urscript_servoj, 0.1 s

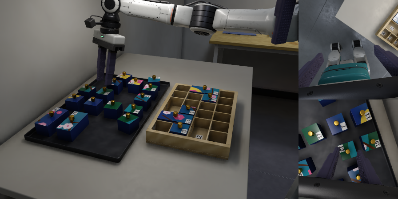R joints 71 66 -49 40 76 -91 -48, 486 -670 90, 21 7 -98, 31 -95 0, 44. L joints 137 4 -88 84 -43 98 -95, 301 -53 362, 0 0 -100, 0 -100 0, 128. Torso joints 363. Base. Camera 670 203 484, -33 -81 -48, -92 38 -1
servoj([1.2383, 1.1510, -0.8467, 0.6902, 1.3264, -1.5798, -0.8430]) # right
rq_move(168) # right
servoj([2.3920, 0.0618, -1.5394, 1.4714, -0.7564, 1.7080, -1.6562]) # left
rq_move(0) # left
set_torso([0.363])
set_base([0.000, 0.000, 0.0000])

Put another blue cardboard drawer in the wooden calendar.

servoj([1.1828, 1.1521, -0.8357, 0.6958, 1.3494, -1.5362, -0.8445]) # right
rq_move(192) # right
set_base([0.000, 0.000, -0.0003])
